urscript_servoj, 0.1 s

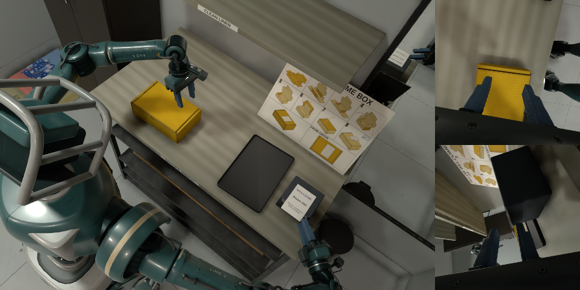R joints 57 78 -104 48 28 84 -34, 441 -541 82, 67 73 -7, -9 -1 -100, 28. L joints 94 15 -81 71 -83 92 -39, 533 19 198, -1 -21 -98, -100 9 -1, 50. Torso joints 396. Base. Camera -40 -421 1095, 47 23 -85, 58 -81 9
servoj([1.0019, 1.3544, -1.8068, 0.8418, 0.4920, 1.4700, -0.5853]) # right
rq_move(189) # right
servoj([1.6360, 0.2704, -1.4055, 1.2342, -1.4427, 1.5993, -0.6810]) # left
rq_move(139) # left
set_torso([0.396])
set_base([0.000, 0.000, 0.0000])

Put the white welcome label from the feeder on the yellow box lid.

servoj([0.9931, 1.3360, -1.7916, 0.8614, 0.5110, 1.4472, -0.6275]) # right
set_base([0.000, 0.000, 0.0003])
